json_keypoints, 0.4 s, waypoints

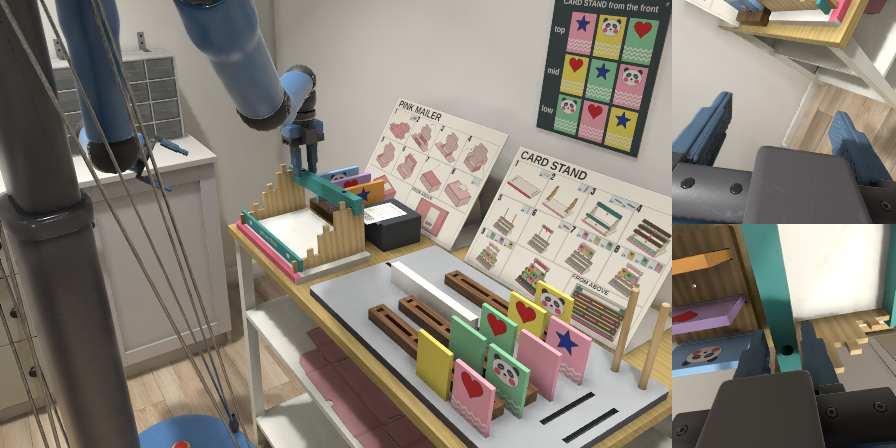R 523 145 148, 0 -4 -100, -98 17 0, 32. L 300 412 130, 71 -49 -50, -63 -14 -77, 94. Base. Camera -318 -932 666, 59 67 -44, 75 -66 -1
{"right": {"points": [523.6, 149.5, 267.8, 549.1, 140.3, 148.0, 497.6, 149.4, 147.8]}, "left": {"points": [214.1, 470.8, 189.6, 264.0, 404.2, 86.1, 335.7, 419.8, 173.3]}, "base": [0.0, 0.0, 0.000]}

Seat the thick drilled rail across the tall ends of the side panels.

{"right": {"points": [517.9, 136.5, 308.4, 544.4, 130.0, 188.6, 492.2, 132.1, 188.4]}, "left": {"points": [214.0, 470.7, 189.6, 263.9, 404.1, 86.1, 335.6, 419.8, 173.3]}, "base": [0.0, 0.1, 0.000]}
